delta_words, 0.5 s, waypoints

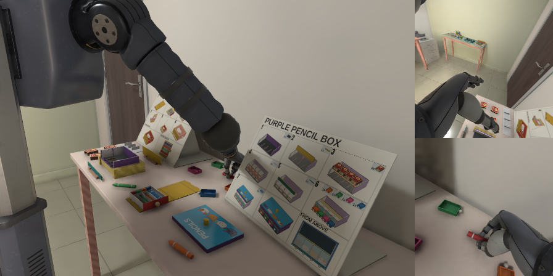R 95 491 1103, -16 97 20, 77 0 64, 2, tips 15 32 124, 16 55 126, 7 44 66, -10 40 59, -21 40 53. L -476 108 1221, 24 67 70, 94 0 -33, 96, tips 15 12 123, 21 -106 124, 4 -106 125, -13 -107 122, -28 -104 102. Base. Camera 506, 0 29 96, 100 0 0

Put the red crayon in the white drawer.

R left 6 up 52 near 2 ccw 7 tipleft 2 close 2t500506498i501494498m500501500r499502500l501500500 L right 0 B500500500
